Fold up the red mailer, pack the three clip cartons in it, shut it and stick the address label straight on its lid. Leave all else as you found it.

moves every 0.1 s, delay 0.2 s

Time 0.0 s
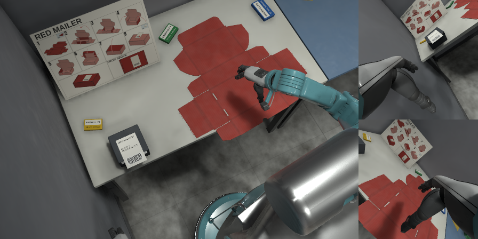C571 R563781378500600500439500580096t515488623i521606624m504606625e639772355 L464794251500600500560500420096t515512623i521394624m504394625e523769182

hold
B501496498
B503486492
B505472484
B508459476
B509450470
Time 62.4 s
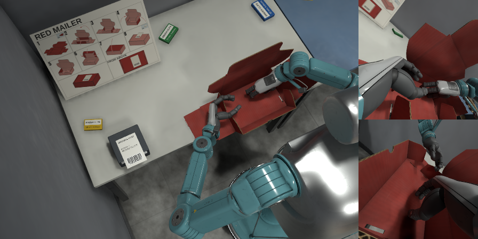C571 R584832396494600508405497470040t514519625i521574625m504574625e676793382 L555813378589506545546477414030t515476624i521431626m506431625e510786268

R507461488489493514500t500505500i500494500m500494500 Lm496498500
R505465482489495515500t500505500i500494500m500494500 Lm495499500
R502477471490498515500t500505500i500494500m500494500
R499490460490501515500t500505500i500494500m500494500 Lm495498500
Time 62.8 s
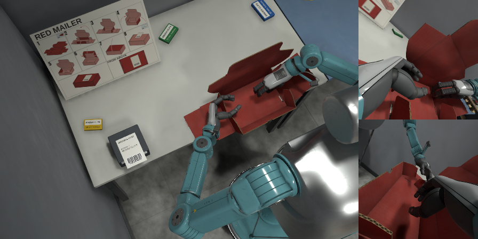C571 R586818391476597493410475463027t515526625i521568626m504567626e683792383 L555813378589506545546477414030t515476624i521431626m505431625e510786268

R496500453491504515500t500505500i500494500m500494500
R495505449491506515500t500505500i500494500m500494500
R495507449492506514500t500505500i500494500m500494500e515516448
R495508453492505513500t500506500i500493500m500494500
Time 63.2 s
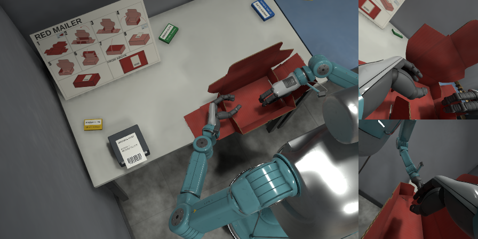C571 R585811375455588481418452469014t515531625i521561626m504559626e690796371 L555813378589507545546477414029t515476624i521431626m504431625e510786268

R495513462494504511500t500506499i500493499m500495499 Lm495498501
R496519472495504508500t500506499
R498523485497502505500t500505500
R498522497t500504499i500497499m500498500 Lm496498500
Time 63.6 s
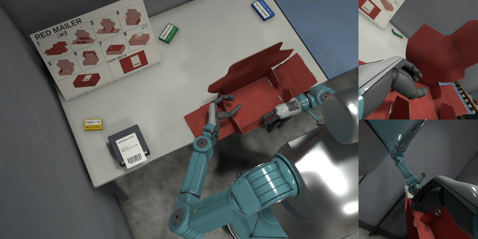C571 R582814355438575477427434481000t515538625i521553626m504552626e696801352 L555813378589507545546477414030t515476624i521431626m504431625e510786268

R495513508t502517493i499488495m501494497
R492502514t501511496i499491497m500496499 L500510498498500497500
R491496518t500502499i500497499m500499500 L500512498504501500500
R491496519 L500515497511501504500
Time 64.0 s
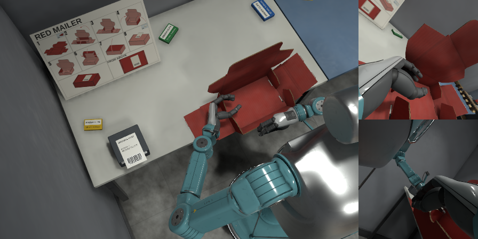C571 R581822352434571476430430484000t515542624i521551625m504549625e695802347 L555813378589507545546478414030t515476624i521431626m504431626e510786268

R491498518 L500516497514501506500
R492499516 L499516497515501506500
R494500511 L499516498516501506500
L499515498515500506500m497498499
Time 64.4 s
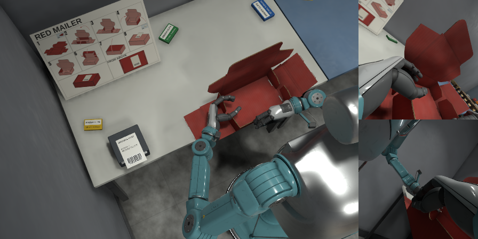C571 R577820359434572476430430484000t515541624i521551625m504549625e691803352 L556815377589507545545496411030t515476624i521431626m503431626e522794265

R499501502 L500512499508500503500
hold
Lt493503500m498500500
Rm500501500 Lt492503500m499500500
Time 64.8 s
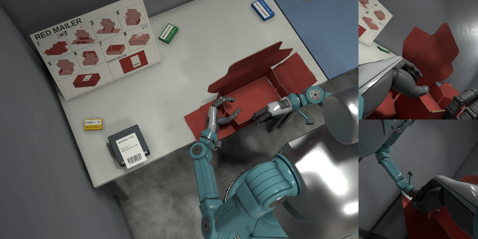C571 R576820362434572476430430484000t515541624i521551625m504548625e689803354 L556817377589506545544520412028t521474624i521431626m502430625e534800267

R501501501499501500500t500502499i500498499 L499509501500500499500t490506500i500497500m499497501
R512501498496504500500t500495500i500506501m500508501 L498508504502500500500t489513500i500492500m498491501
R524500495492507501500t500483501i500517502m500516502 L497506507504499501500t488515500m499489501
R535500497487510502500t500475501i500525501m500526501 L497507506504499501500t487513499m499491500
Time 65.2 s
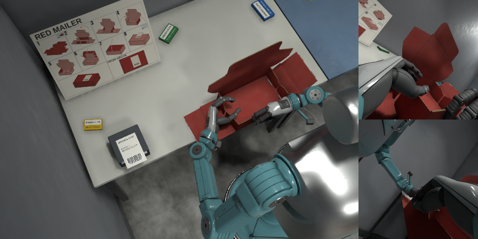C571 R576820362434571476430430485000t515541624i521551625m504549625e690803353 L556817377589506545543520412029t521474624i522431626m502430625e534800267

R540501503483512503500t500478500i500521499m500520499 Lt486509498m500495499
R542503510481514504500i500514498m500515499 Lt484505498
R542505516480515504500 Lt483503498m501500500
R543506518479515504500 Lt491494499i499503499m502501500
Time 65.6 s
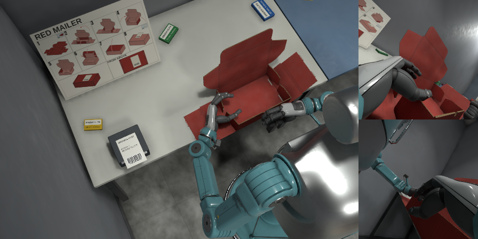C571 R592820361428564473432428511042t515517625i522575626m504574625e706798339 L555817379589505546544524413051t521487624i522423626m502418625e535801269

R544505519479516504500m500502500 Lt494485498i499508498m502505499
R543505518479516504500 Lt496476496i499514498m501508499
R543505518478516504500 Lt495477495i500513498m500509499
R542505518478516504500 Lt494491498i500504499
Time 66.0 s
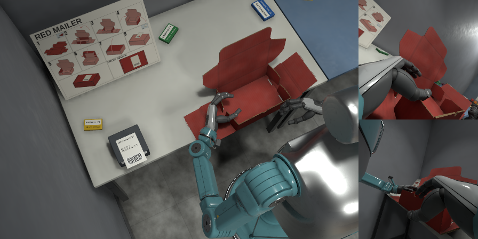C571 R608821368419553473441431542050t515514624i522579625m504579625e712794328 L555817378589506546543523413044t523482624i521426625m504419625e535801269

R541506517479516503500 Lt493504501i500496501
R536507516479516503500 Lt493511503i500492501m499500500
R532507515479516504500 Lt493513503i500492502m499499501
R529508514479516504500e496494480 Lt494512503i500494501m500498501
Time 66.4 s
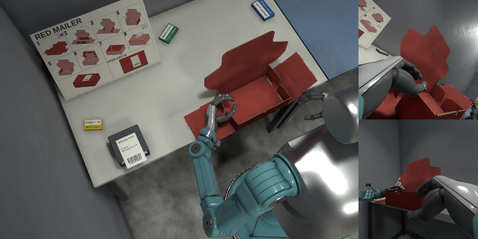C571 R626823375411541479458446573051t515514624i522579625m504580625e715788317 L555817379589506546544524413017t522463620i521435623m505427624e535802270

R527508514479516504500e493496480 Lt494512502i500496501m500498501
R521507519481515504500e493499488 Lt494511501i500497500
R513506526484513503500e498502501 Lt494510501
R499503533490508501500 Li500498500m499499500
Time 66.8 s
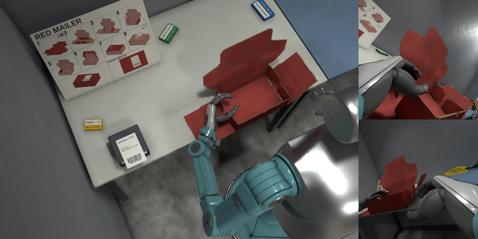C571 R638825381405530489480470593051t515514624i522579625m504580625e715785309 L554817379589505546543524413030t522471623i521427625m505425625e535802270

R487500535497502500500 Lt494510501
R485495527506494500500
R489491517513488500500
R491489511516485499500 Li500499500
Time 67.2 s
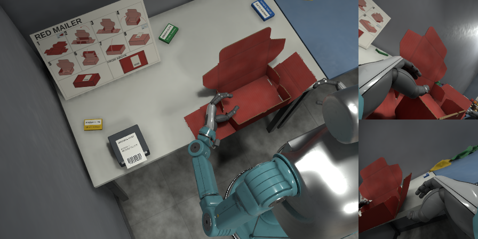C571 R639826394403526496492485598051t515514624i522579625m504580625e714788315 L554817379589506546543524413035t522473624i521425625m505423625e535801270

R490490511517485499500
R489491511518485501500
R488492511518484502500
R488492511518485502500
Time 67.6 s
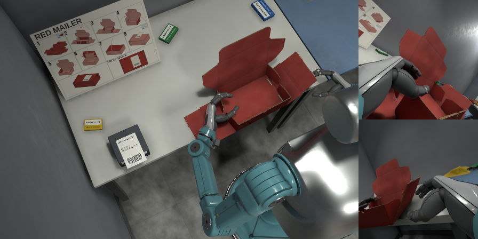C571 R635822400406529483473465590051t515514624i522579625m504580625e713792328 L554817379589506546543524413036t522474624i521424625m505423625e535801270

R487492511518486502500e489506534
R485492511519487503500e487506535 Lt493508500
R484493511519487503500
R483494511519487503500
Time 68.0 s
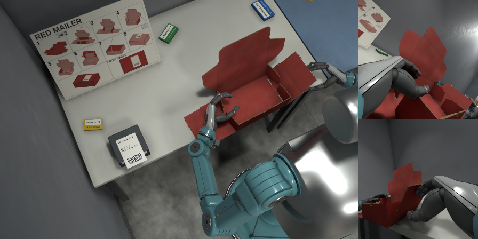C571 R630819404410532471457442569051t515514624i522579625m504580625e708796342 L554817379589506546543524413036t522474624i521424625m505423625e535801270

R483494510519487504500
R482493509519487505500
R481494508519487504500
R480495507519488504500i499500501
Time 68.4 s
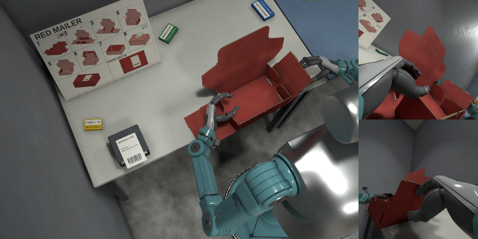C571 R623816408414537464450424541051t515514624i522579625m504580625e700798356 L554817379589506546543524413037t522475624i521424625m504423625e535801270

R479495506518488505500
R479496505517489504500
R479497504515491503500i500501500
R478498500512493503500 L503507497499500499500
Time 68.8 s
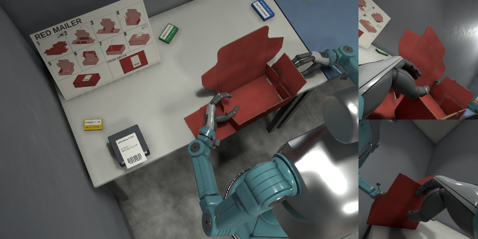C571 R615814411419542460451413509051t515514624i521579626m504580625e690798369 L554817379589506546543524413037t522475624i521424625m504423625e535801270

R476498497510495502500 L503507496498500498500
R477501495508496501500 L503507495497499498500
R479505495506497501500 L503507495497499498500
R482506495504498501500
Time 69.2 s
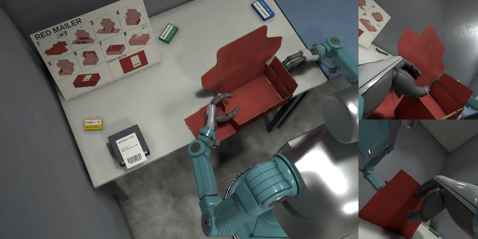C571 R606813412421546459455412487051t515514624i521579626m504580625e681796376 L554817379589506545543523413038t521476624i521424625m505422625e534801270

R485505496503499500500 L502507498
R491504497502499500500 L501507499
hold
hold
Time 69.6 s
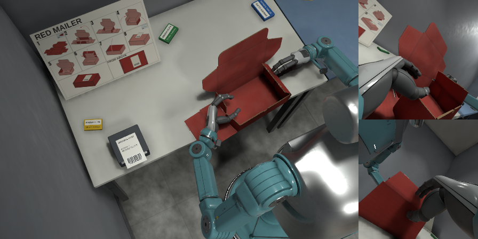C571 R599815410422548460457412479051t515514624i521579625m504580625e675796378 L555817378589506546544520412040t520478624i521424625m505422625e534801268

hold
L501507498t496490498i500512499m499507499
Ri501502500 L502507497t497476494i500521496m499512498
L502507497t499464486i499528492m499516496
L501506498t499473489i499518494m499511497
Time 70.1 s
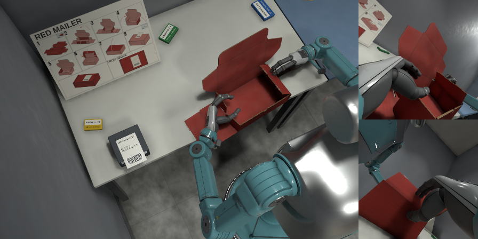C571 R598815409422548459458412478051t515514624i521579625m504580625e675796378 L555817378589506546544520412037t520476624i521426625m505423625e534801268

Lt498493498i500504499m499506499
Lt498505503i501499501m499499501
Ri499500500 Lt497512505i501495502m499496502
Ri500499500 Lt497514504i500493502m499496502
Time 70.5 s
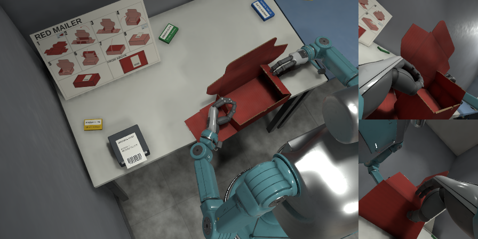C571 R598815409422548459458412478052t515514624i522580625m504580625e675796378 L556818377589506546544521413000t519452617i520443622m505437622e535801267

R498501500501501499500t500503500i500497500m500497500 Lt497516504i500492502m499496502
R493502502506503496500t500505500i500492500m500492500 Lt496514503i500493501m499496501
R488502503512505493500i500490500m500494500e510500498 Lt496513503
R488503501515507492500t501500500i500495500m500495500 Lt496511502i500497500
